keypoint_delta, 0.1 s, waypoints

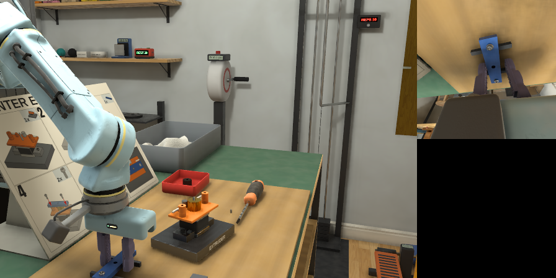R -158 330 565, 0 100 0, 94 0 -34, 30. Base. Camera 361, 0 23 97, 100 0 0

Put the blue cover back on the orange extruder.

R500500500528499490472499510 B500501500
